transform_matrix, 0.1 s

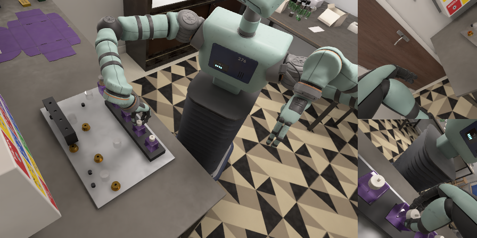R 472 -193 91, 17 3 -98, -89 42 -14, 16, tips 13 24 105, 20 52 106, 6 53 106. L 413 227 311, 0 0 -100, -100 0 0, 81, tips 13 10 103, 18 -89 104, 3 -90 105. Base. Camera 905 119 784, -60 -22 -77, -49 86 14
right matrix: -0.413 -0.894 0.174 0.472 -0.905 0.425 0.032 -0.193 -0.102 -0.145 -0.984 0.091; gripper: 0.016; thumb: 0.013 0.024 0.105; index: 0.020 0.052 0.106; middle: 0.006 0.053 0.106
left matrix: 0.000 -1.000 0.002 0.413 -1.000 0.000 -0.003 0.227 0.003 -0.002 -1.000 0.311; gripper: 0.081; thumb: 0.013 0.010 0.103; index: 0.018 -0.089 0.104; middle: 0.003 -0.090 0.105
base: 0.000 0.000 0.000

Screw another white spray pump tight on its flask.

right matrix: -0.414 -0.894 0.174 0.472 -0.905 0.425 0.031 -0.193 -0.102 -0.145 -0.984 0.091; gripper: 0.001; thumb: 0.014 0.034 0.102; index: 0.019 0.050 0.105; middle: 0.005 0.049 0.104
